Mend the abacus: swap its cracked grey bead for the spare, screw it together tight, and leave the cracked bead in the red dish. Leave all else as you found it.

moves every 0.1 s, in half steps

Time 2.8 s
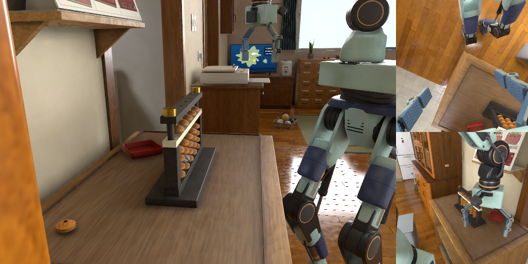C515 R555521539499600500553501415138e621396522

hold
B501501500
B503504500
B506509500
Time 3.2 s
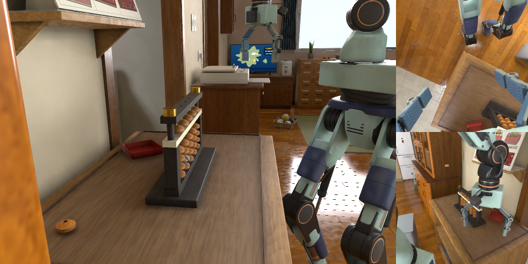C515 R555521538499600500553500415138e621396521

B510514500
B513518500
B516521501
B519525501
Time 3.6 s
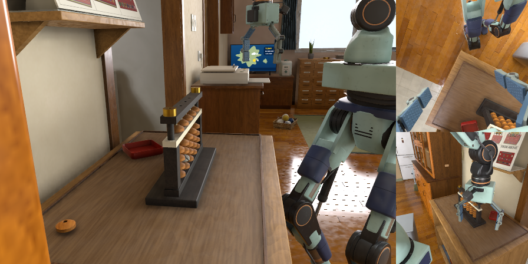C515 R554521528499600500553500415138e621396512

B521528501
B523531500
B524533500
B525534501
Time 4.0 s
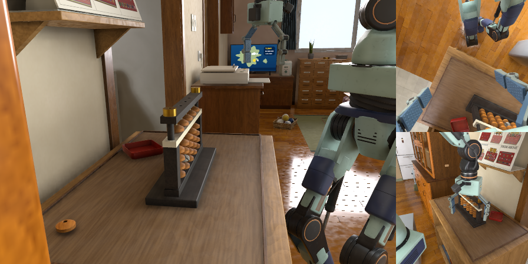C515 R553521510499600500553500415138e619396496

B527536501
B528537501
B527537501
B527538501
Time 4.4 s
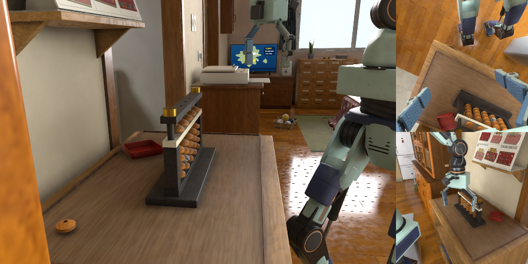C515 R551521490499600500553500415138e618396476

B527537500
B526535500
B525534501
B524532501
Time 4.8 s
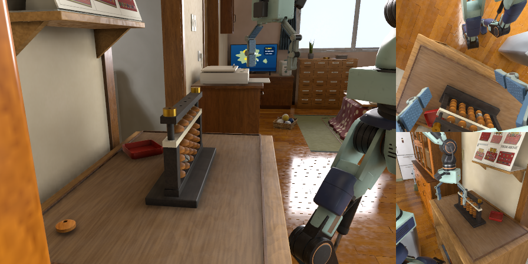C515 R550521470499600500553501416138e617396456

B521528500
B519525500
B515521501
B513518501
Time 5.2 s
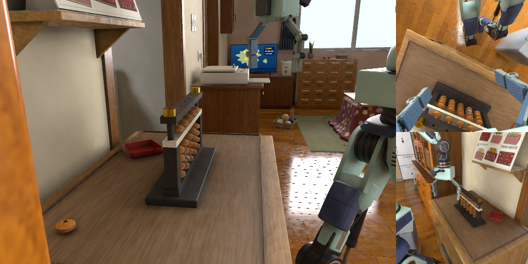C515 R549521457499600500554501416138e616396442

B510514500
B508510500
B504505500
hold
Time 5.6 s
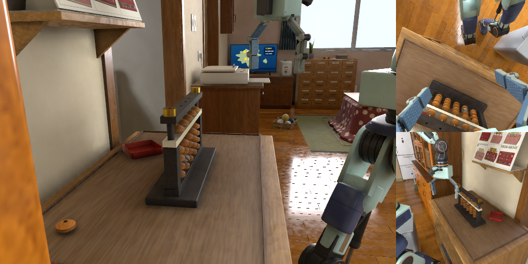C515 R549521453499600500554501416138e615396436

hold
hold
hold
R491496505500522500460
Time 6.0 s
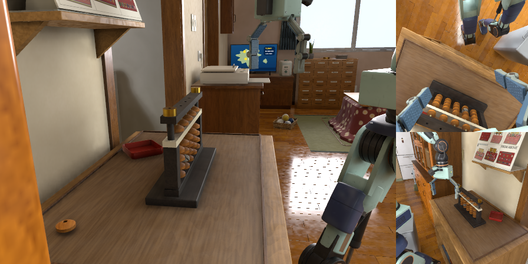C515 R549521453499600500552501414138e615396437

R479492511500548500460
R466490518500574500460
R457490522500594500460
R450490526500604500460
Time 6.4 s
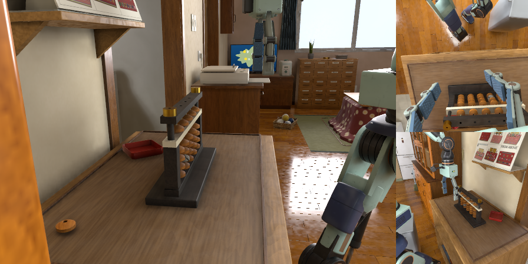C515 R542519457500600500503500400104e610397438

R450492526500606500460
R450494526500608500460
R449496527500608500462
R450498529501610502500
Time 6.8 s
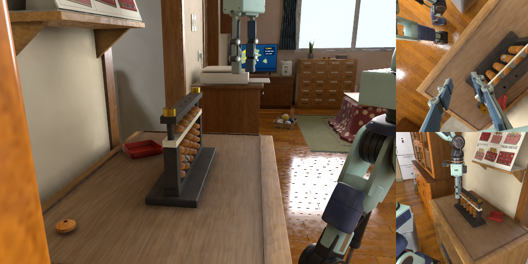C515 R530518463500600500423500436038e600399440

R450498529501610502500
R450496526500608500500
R450496526500606500500
R449498527502608499500
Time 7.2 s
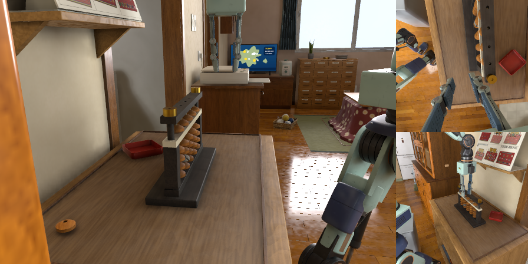C515 R519517470500600500401500513037e590403439

R449498527503608501500
R450498526501608502500e456524498
R451498528501608502500e454526499
R451500528500604500500e454528495
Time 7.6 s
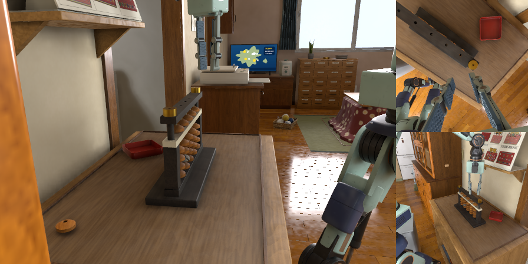C515 R508516476500600500442500581037e579409439

R455500521500596500500e456530494
R466500518503576501500
R476498515503552501500
R488498506501526502500
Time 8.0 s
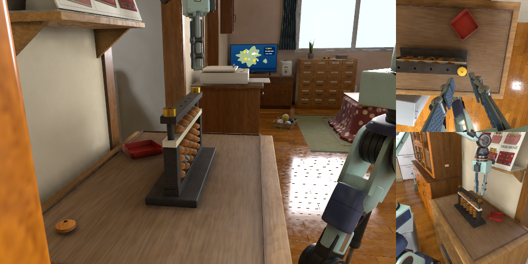C515 R501516480500600500489500599037e572414437

hold
hold
R500500500500500500500
hold
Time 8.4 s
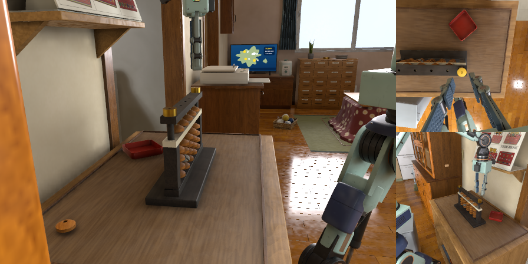C515 R501516480500600500490500599037e571415437

R500502500
R500514500
R500530500
R498540501
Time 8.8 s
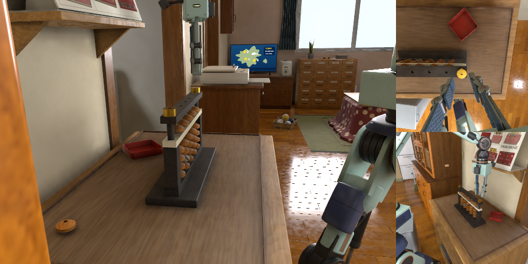C515 R501521480500600500490500599037e570416437

R497540499499500503500
R499540498
R500538500
R500532500
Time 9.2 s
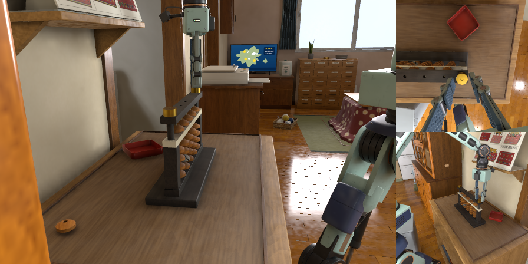C515 R501529480499600500490500599037e567418438

R500526500
R500514500
hold
hold
R500498500500500500480
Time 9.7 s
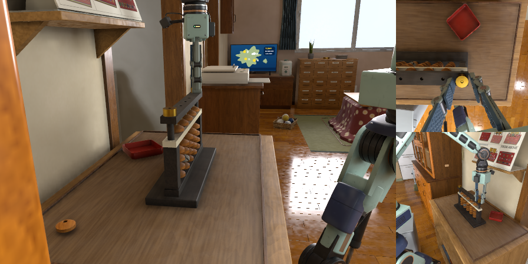C515 R501532480499600500490500599037e566419438

hold
hold
hold
hold
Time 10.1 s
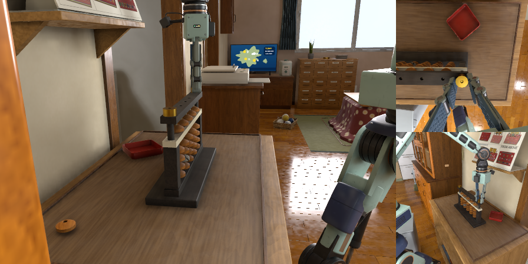C515 R501532480499600500490500599026e566419438

hold
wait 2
R500500500500450500500
R500500500500400500500
R500500500500382500500
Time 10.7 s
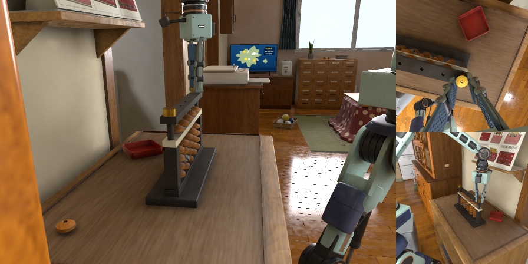C515 R501532480499600500455500589025e567419440

R500500500501382502500
R500500500501382502500
R502500499501382502500e514494536
R502500499501380502500
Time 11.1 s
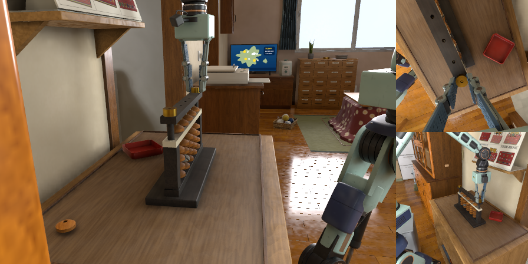C515 R500532480499600500402499521025e569417447

R502500499500380500500
R502500499500382500500
R504500498500382500500
R504500500500382500500
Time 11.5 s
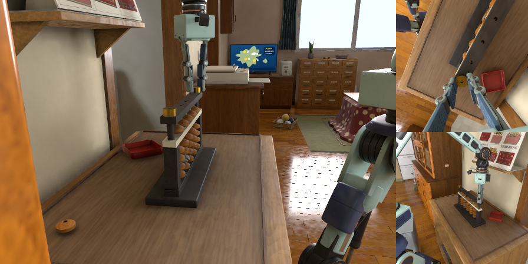C515 R500532480499600500423500436025e572417453

R504500500500382500500
R504500500500382500500e512502536
R503500501500382500500
R505500502500384500500
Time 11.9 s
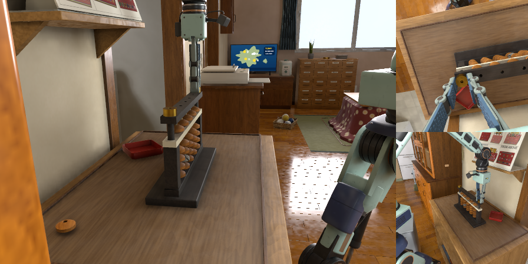C515 R500532479499600500502500400025e574417460

R505500502500384500500
R505500504500380500500
R505500504502382499500
R505500504502382499500e512510536
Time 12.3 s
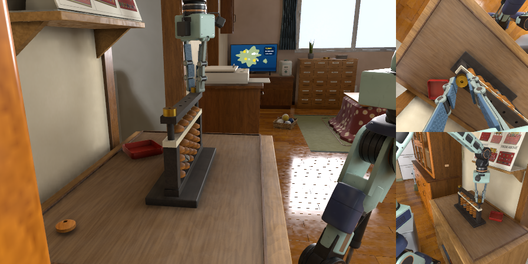C515 R500532479499600500579501439025e576419467

R505500504502382499500
R505500504502380499500
R503500505501382502500
R504500507501382502500
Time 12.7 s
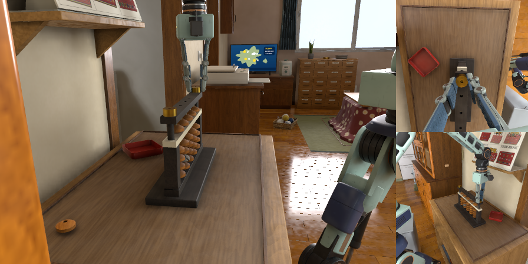C515 R500532479499600500597501523025e578421474

R503500505501390502512
R503500505501430502500
R503500505500472500500
hold
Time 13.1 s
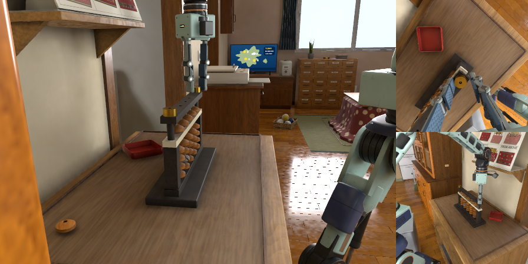C515 R501531480499600500571501570037e580423479

hold
hold
hold
hold
R498500496500550500500
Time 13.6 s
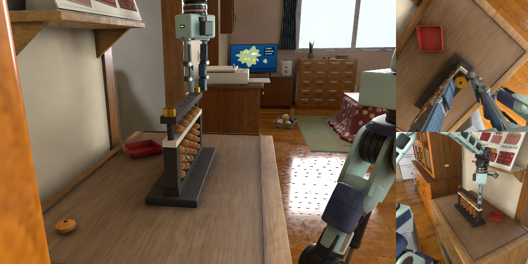C515 R501532480499600500574501567037e580423479

R498500492500598500500e493486474
R499500494500616500500
R500500500500616500500
R498500501500618500500
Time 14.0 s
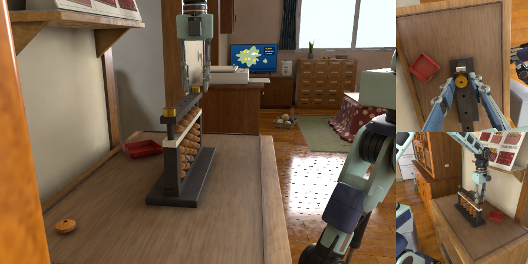C515 R501532479499600500600501497037e578420472

R497498499500618500500
R498498501500618500500
R500500500500620500500
R500500500500616500500
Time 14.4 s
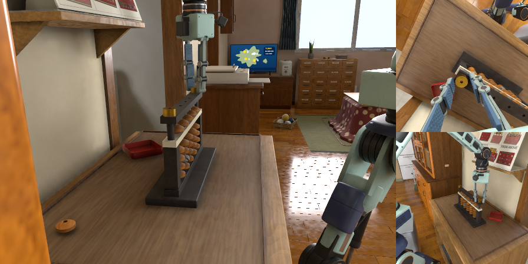C515 R500532479499600500550501414037e576418464

R500500500500620500500e492496475
R498500501500616500500
R501500502498616501500
R500500500498618501500
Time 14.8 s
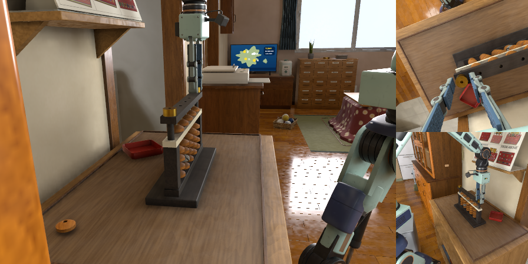C515 R500532479499600500465500407037e574417458

R500500500499618498500
R500500500499618498500
R501500502500620500500
R503500501500616500500
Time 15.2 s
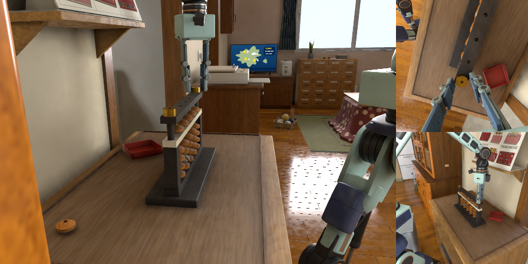C515 R500531480499600500405499469037e571417451

R502500499500618500500
R500502500500620500500e492502475
R500500500500618500500
R501500502500618500500
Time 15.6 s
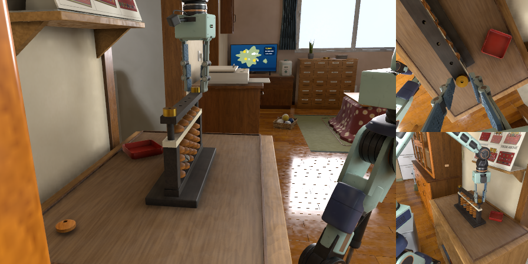C515 R500531480499600500416499555037e569417446

R502500499500618500500
R502500499500618500500
R500500500500610500500
R499500498500568500500
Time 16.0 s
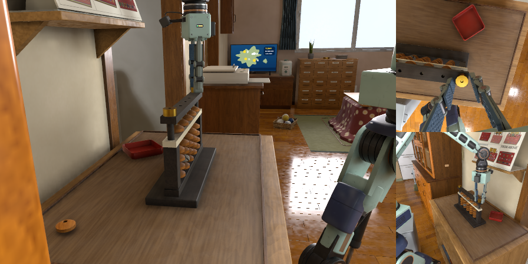C515 R501531480499600501484499599037e567419438

R499500498500524500480
hold
hold
hold
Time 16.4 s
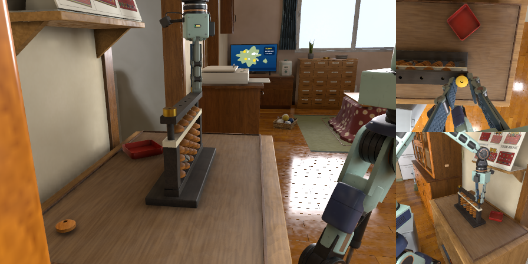C515 R501531480499600501488499599027e566419437

hold
hold
R500500500500492500500
R500500500500450500500
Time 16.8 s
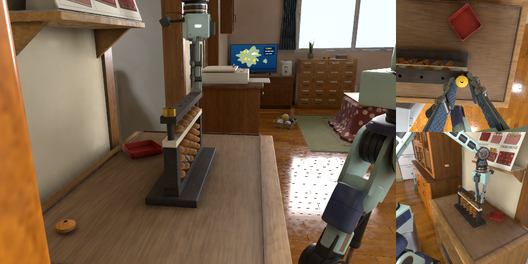C515 R501531480499600501481499598027e566419438

R500500500500406500500
R500500500500386500500e512492536
R500500500500382500500
R500500500500382500500
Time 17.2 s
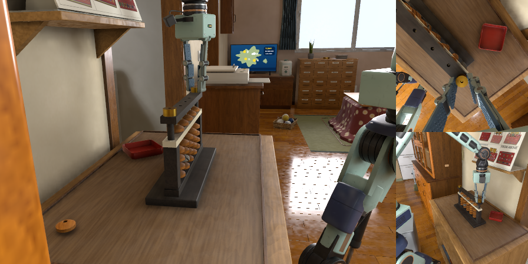C515 R500531480499600501414499550027e569417444

R499500498500380500500
R499500498500382500500
R499500498500380500500
R499500498500382500500
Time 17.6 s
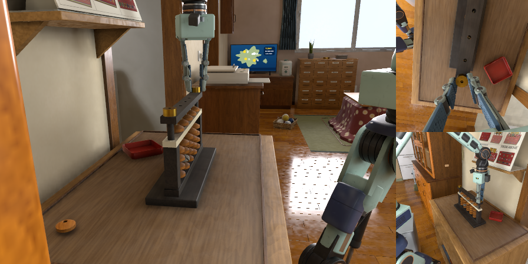C515 R500531480499600501407499463027e571417450

R501500497500382500500e512500536
R501500497500382500500
R501500497500382500500
R501500497499384498500
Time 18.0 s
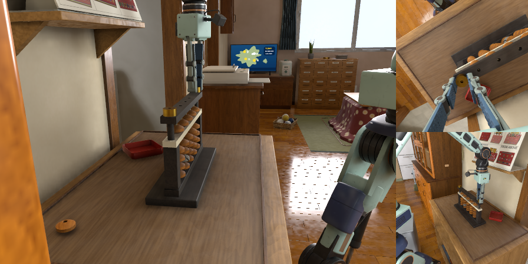C515 R500531480499600500470500405027e573417457

R501500497499382498500
R501500497500382500500
R502500499500380500500
R502500499500382500500
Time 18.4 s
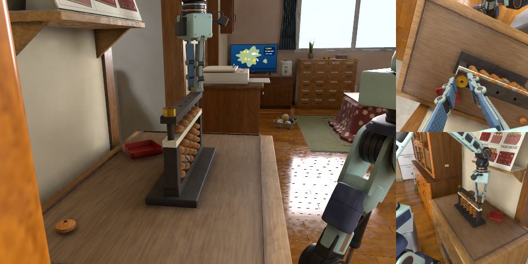C515 R500531479499600500556500417027e575418463

R502500499500382500500e512508536
R502500499500382500500
R502500499501382502500
R502500499501382502500
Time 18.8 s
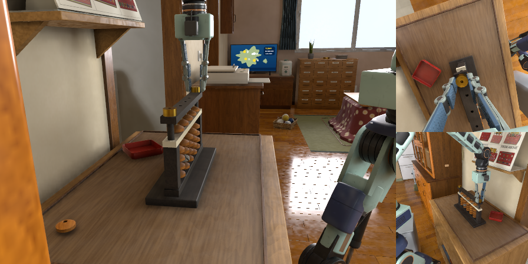C515 R500531479499600501600501492027e577420470

R502500499500382500500
R502500499500382500500
R502500499500390500510e511518539
R500500500500428500500
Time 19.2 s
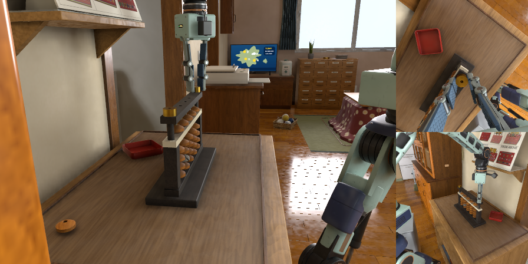C515 R500531479499600501573501568029e580423478

R500500500500474500500
R500500500500494500500
hold
hold
